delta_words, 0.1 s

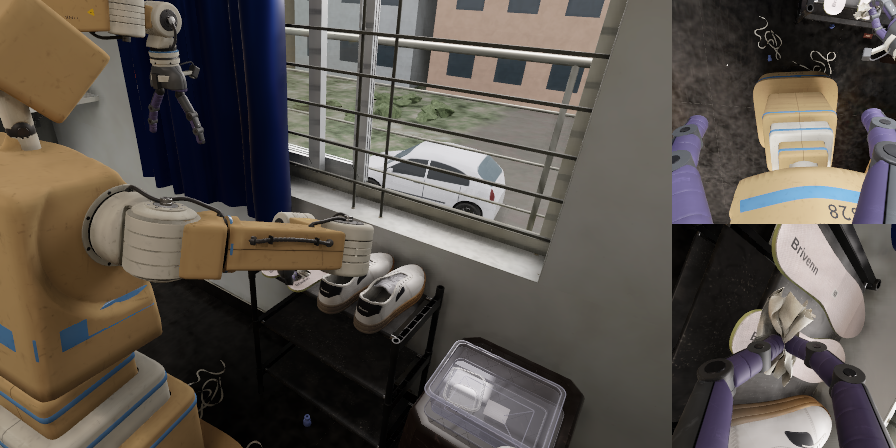R -92 682 961, 9 77 64, 10 -64 76, 0, tips 0 -8 147, 0 8 148. L -359 306 967, 0 100 0, 88 0 -47, 126, tips 0 75 146, 0 -74 147. Base. Camera 1268, 2 48 87, 100 -3 0

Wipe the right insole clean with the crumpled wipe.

R down 7 away 1 tipaway 0t500525485i500464477 L right 0 B500500500
